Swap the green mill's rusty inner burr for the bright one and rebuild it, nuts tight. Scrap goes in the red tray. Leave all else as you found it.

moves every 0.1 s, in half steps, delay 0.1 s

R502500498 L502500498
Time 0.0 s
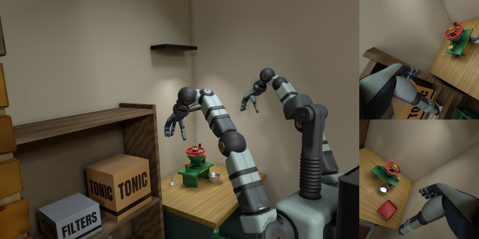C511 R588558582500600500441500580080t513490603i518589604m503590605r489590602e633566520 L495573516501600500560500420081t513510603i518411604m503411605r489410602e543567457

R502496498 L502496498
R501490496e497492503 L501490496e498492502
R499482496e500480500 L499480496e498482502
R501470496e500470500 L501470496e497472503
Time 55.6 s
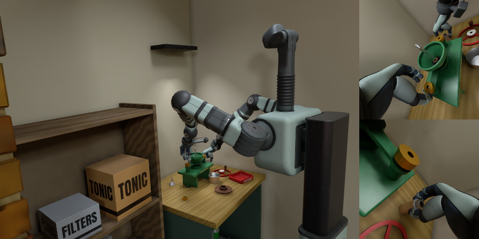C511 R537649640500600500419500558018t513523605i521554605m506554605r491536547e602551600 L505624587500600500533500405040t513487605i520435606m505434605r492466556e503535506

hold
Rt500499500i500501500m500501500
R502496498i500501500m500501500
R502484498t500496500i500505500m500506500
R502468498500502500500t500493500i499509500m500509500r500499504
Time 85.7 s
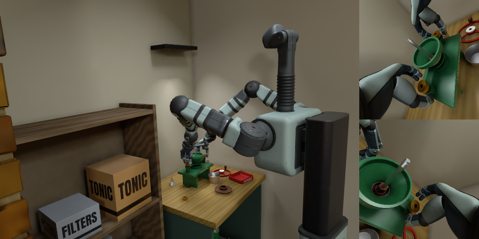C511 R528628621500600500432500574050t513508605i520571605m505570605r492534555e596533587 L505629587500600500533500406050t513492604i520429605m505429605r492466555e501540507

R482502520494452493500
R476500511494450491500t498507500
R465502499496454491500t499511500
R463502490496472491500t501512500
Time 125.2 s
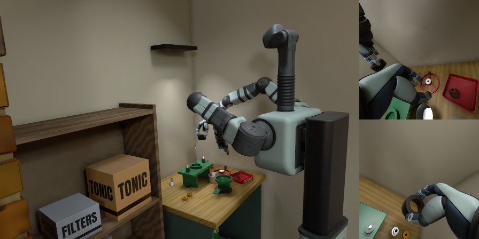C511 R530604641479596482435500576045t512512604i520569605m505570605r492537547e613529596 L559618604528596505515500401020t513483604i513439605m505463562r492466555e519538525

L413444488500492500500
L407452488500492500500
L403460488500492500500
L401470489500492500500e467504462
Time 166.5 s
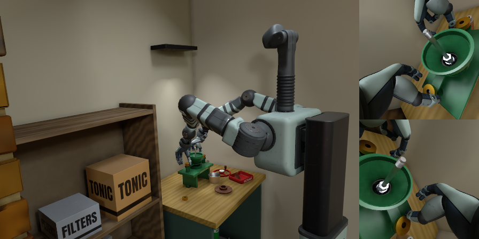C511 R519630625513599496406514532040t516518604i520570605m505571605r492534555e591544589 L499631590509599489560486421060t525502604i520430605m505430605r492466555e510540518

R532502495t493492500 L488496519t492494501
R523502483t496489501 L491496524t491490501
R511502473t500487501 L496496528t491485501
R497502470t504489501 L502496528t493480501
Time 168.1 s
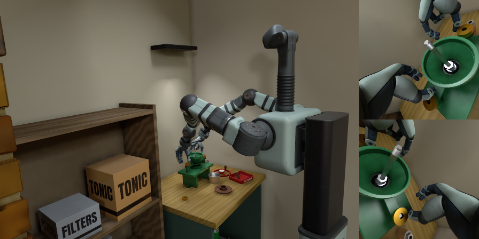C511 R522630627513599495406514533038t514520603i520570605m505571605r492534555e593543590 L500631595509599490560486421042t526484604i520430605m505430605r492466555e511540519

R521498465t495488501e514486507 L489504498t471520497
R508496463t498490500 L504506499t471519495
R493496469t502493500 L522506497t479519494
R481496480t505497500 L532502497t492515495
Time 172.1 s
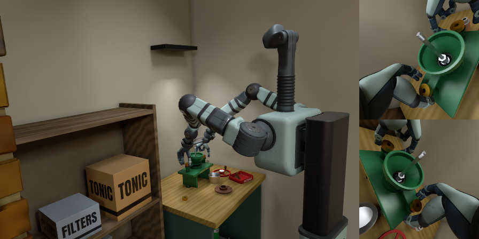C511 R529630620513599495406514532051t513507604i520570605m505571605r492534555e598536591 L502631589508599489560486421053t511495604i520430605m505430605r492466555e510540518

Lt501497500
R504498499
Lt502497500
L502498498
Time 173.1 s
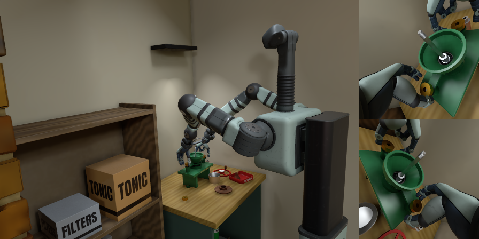C511 R529630620513599495406514532050t513507604i520570605m505571605r492534555e598536591 L502631589509599489560486421050t512493604i520430605m505430605r492466555e510539517

L489498505t501498500
L477498509
L474498520
R500500500500498500500 L472496531500496502500t500493501
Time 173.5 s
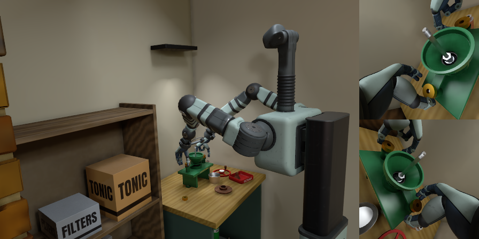C511 R529630620513599496406514532050t513507604i520570605m505571605r492534555e598536591 L499632590509599488560485421056t512498604i520430605m505430605r492466555e509540518

R500500500500490500500 L477494534502482502500t503490501
R502500502500482500500 L488498527502468500500t506489501
R504498501500478500500 L503498514500460500500t505493500
R504496499500478502500 L514496499500460502500t501500500
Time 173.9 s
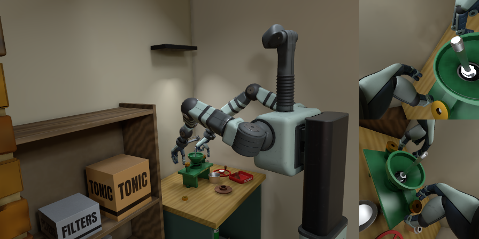C511 R529630620514599497404514523050t513507604i520570605m505571605r492534555e598536591 L494632597510599491572486432047t513489605i520430605m505430605r492466555e513544523

R503496495501478506500 L521494485504460507500t499503500
R503496495500478510500 L527494474506460511500t499504500
R503496495501478512500 L528494469506460511500
R505494497501480512500 L527496465505460511500t497508500
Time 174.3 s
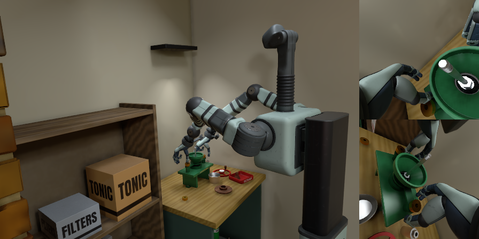C511 R529630620509600499401509507050t513507604i520570605m505571605r492534555e600537593 L499631594508600497590492457043t516485605i520430605m505430605r492466555e518544527

R505494497501480512500 L529496463503460512500t495509500
R503494497499480513500 L529496465503464512500t494508499
R500496498500486508500 L518498480502478508500t497503499
R500498498500496502500 L507500492500492502500t500499500
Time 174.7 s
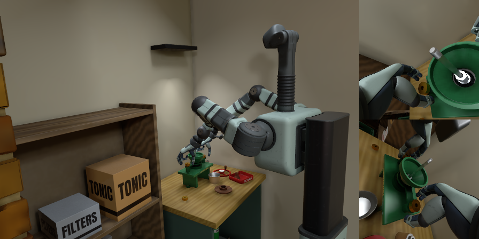C511 R529629620500600500400500492050t513507604i520570605m505571605r492534555e604539597 L505630588500600500599500483052t512494604i520430605m505430605r492466555e524543531

hold
hold
hold
R502498498
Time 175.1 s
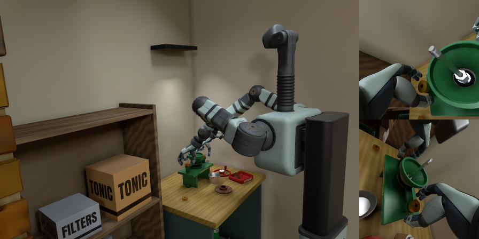C511 R529629620500600500400500491050t513507604i520570605m505571605r492534555e604539597 L505630587500600500599500485050t512492605i520430605m505430605r492466555e525544531

L490498500500516500500
L470500503500542500500
L462502504497560497500
L468502505496566493500
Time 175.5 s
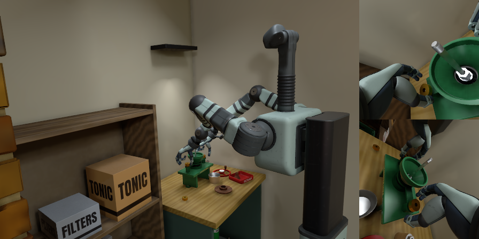C511 R529629620500600500400500491050t513507604i520570605m505571605r492534555e604539597 L501630588500600500594500465052t513494605i520430605m505430605r492466555e521542528

L474502514494568491500t499495500
L482502529492568490500t499490500
L490502539492552492500t500488500
L502502538494524491500t504486500
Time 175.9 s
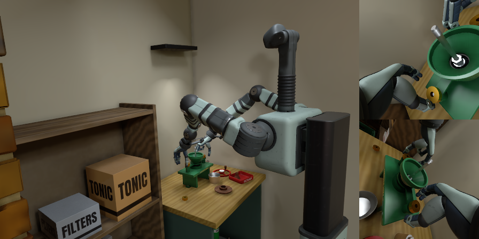C511 R529629620500600500400500491050t513507604i520570605m505571605r492534555e604539597 L497631592505600493565491425057t508499604i520430605m505430605r492466555e511540519

L517500529494506493500t506488500
L531498518t508492501
L536498504t508497501
L533498491500500500500t506501501
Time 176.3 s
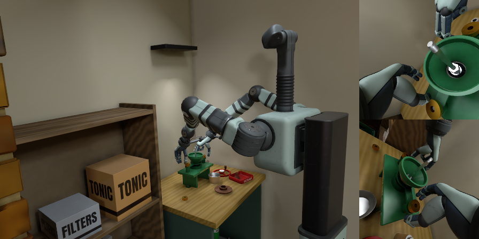C511 R529629620500600500400500491050t513507604i520570605m505571605r492534555e604539597 L500632597508599489560486421042t512484604i520430605m505430605r492466555e513542522

L520498479t503504500
L507500474t499506500
L496500474t496507500
L486500474t494508500
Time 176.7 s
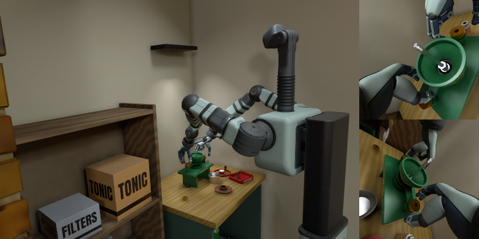C511 R529629620500600500400500491050t513507604i520570605m505571605r492534555e604539597 L504631594508599489560487421044t519486604i520430605m505430605r492466555e513540521

L477500478t491508500
L470500486t489506500
L469498499t488500500
L472498512t489494500
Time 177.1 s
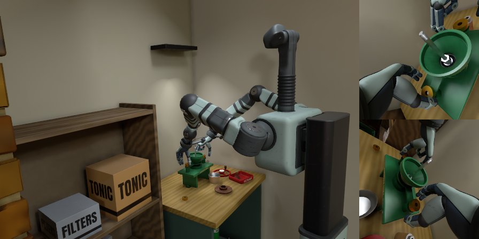C511 R529629620500600500400500491050t513507604i520570605m505571605r492534555e604539597 L500632591508599489560486421059t515501604i520430605m505430605r492466555e511540519

L485498524t493491500
L498498527t499489500
L511498524t503491500
L521498520t506493500
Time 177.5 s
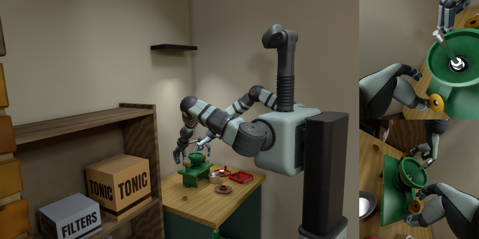C511 R529629620500600500400500491050t513507604i520570605m505571605r492534555e604539597 L497632595508599489560486421051t503493603i520430605m505430605r492466555e512542521

L528496508t508496501
L533498491t509500501
L530500477t508504501
L523502464t507509501
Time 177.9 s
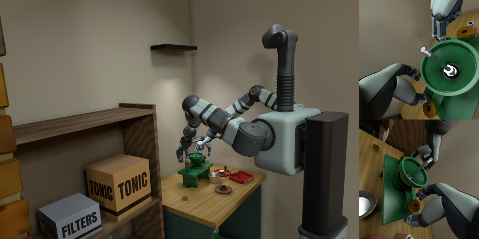C511 R529629620500600500400500491050t513507604i520570605m505571605r492534555e604539597 L502631597508599489560487421038t511480603i520430605m505430605r492466555e514541523

L509502459t504513501
L494500464t499514501
L480500476t496512500
L472500494t495507500
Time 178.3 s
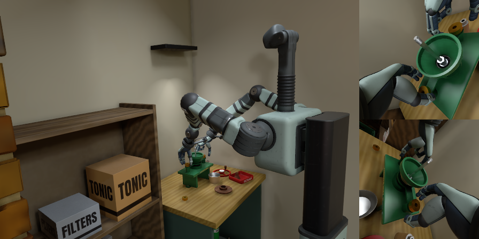C511 R529629620500600500400500491050t513507604i520570605m505571605r492534555e604539597 L503631590508599489560487421051t517493605i520430605m505430605r492466555e512538519

L474500510t496501500
L475498524t497496500
L480496531t497491500
L488496537t501488500
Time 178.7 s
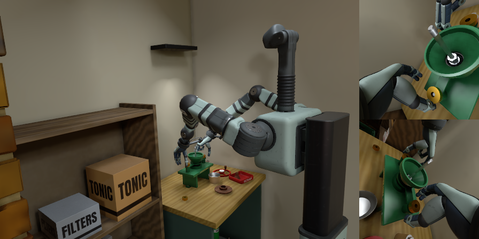C511 R529629620500600500400500491050t513507604i520570605m505571605r492534555e604539597 L497632592508599488560486421059t509501604i520430605m505430605r492466555e511540519

L504498536t505488501
L519500522t505492500
L527496500500490500500t502499500
L526496480500474500500t501503500
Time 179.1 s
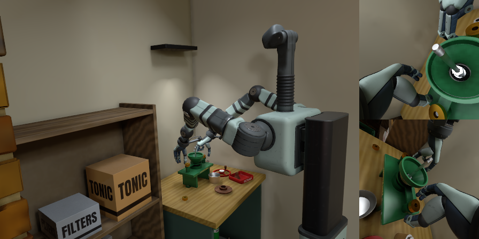C511 R529629620500600500400500491050t513507604i520570605m505571605r492534555e604539597 L498632599508599489560486421046t512488604i520430605m505430605r492466555e514543524

L520498469502464502500e505498503
L517500464500460500500e503502503
L511500459500458502500t498511501e503502503
L505500456504460507500t495513501
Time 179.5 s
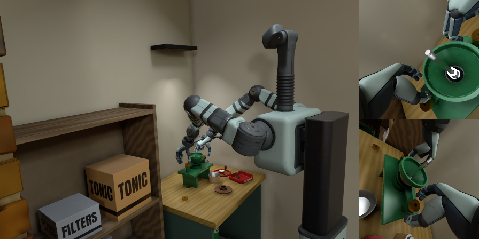C511 R529629621500600500400500491050t513507604i520570605m505571605r492534555e604539597 L502631594511599492579487440041t518483604i520430605m505430605r492466555e515541524

L493498459506460511500t493513500
L481494467506460511500t493507499
L495496485505460511500t497502499
L526498498503460512500t500497500
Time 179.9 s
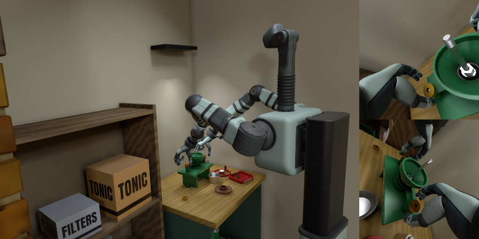C511 R529629620500600500400500491050t513507604i520570605m505571605r492534555e604539597 L500630587505600499594495467055t511497604i520430605m505430605r492466555e517541525

L540496504502468510500t502495500
L525496501e533504521
Le514502509
L497498495500500500500
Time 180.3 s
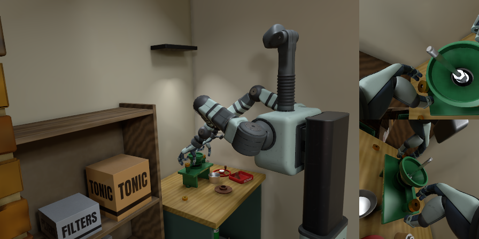C511 R529629620500600500400500491050t513507604i520570605m505571605r492534555e604539597 L506630588500600500599500485051t512493604i520430605m505430605r492466555e525543531

hold
Rt499505500i500496500m500497500 Lt500496500i500504500m500504500
Rt499506500i500495500m500495500 Lt500494500i500505500m500505500
Rt499506500i500495500 Li500505500m500505500
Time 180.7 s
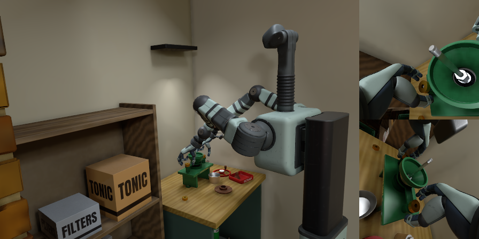C511 R529629620500600500400500491047t513509604i520568605m505570605r492534555e604539597 L505630587500600500599500485047t512491604i520431605m505431605r492466555e526543532

Rt500505500i500495500m500495500 Lt500495500i500505500m500505500
Ri500496500m500495500 Lt500496500i500505500m500505500
Rt500504500i500496500m500495500 Lt500496500i500505500m500505500
Ri500496500m500495500 Lt500496500i500505500m500505500
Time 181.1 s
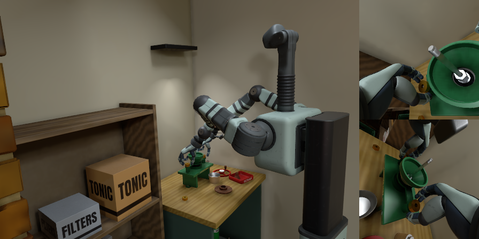C511 R529629620500600500400500491035t513515604i520563605m505563605r492534555e604539597 L505630587500600500599500484035t512485604i520438605m505438605r492466555e526543532

Rt500503500i500496500m500495500 Lt500496500i500505500m500505500
Rt500504500i500496500m500495500 Li500505500m500505500
Ri500496500m500495500 Lt500496500i500505500m500505500
Rt500504500i500496500m500495500 Li500505500m500501500
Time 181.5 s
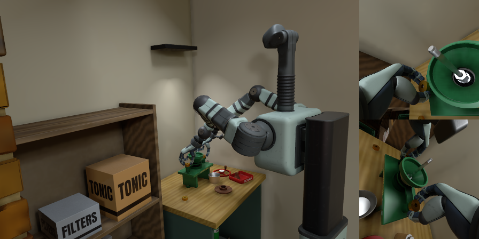C511 R529629620500600500400500491026t513519604i520558605m505558605r492534555e604539597 L505630587500600500599500484025t513481604i520444605m505443606r492466555e526543531

Rt500503500i500496500m500501500 Lt500496500i500503500
Rt500499500i500498500 Lt500495499i500502499m500504498
Rt501509498i500497499m500494498r500500499 Lt501485496i499507497m500509496r500500498
Rt502517495i499492497m500489496r500500497 Lt502481494i499509497m500511496
Rt501512497i499495498m500492497 Li499509497r500500497
Rt501513496i499494498m499493497 Li499510497m499511496
Rt501516496i499493498m499492497r500500498 Lr500500498
